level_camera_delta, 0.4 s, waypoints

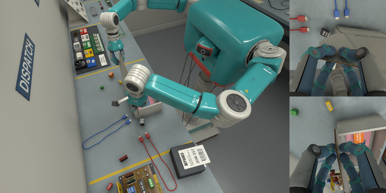R -171 566 652, 5 97 -24, 81 -18 -56, 11, tips 0 -11 124, 12 0 123, 0 13 124, -13 0 123. L -68 562 367, -12 97 19, -96 -17 24, 11, tips 0 12 123, 14 0 123, 0 -13 123, -13 0 123. Base. Camera 761, -4 81 59, 100 5 0

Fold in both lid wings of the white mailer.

R516499500500535500499t500500499i491500499m500499500r508500500 L512501510500465501489t500499500i500500499m500509500r500500500 B500500500
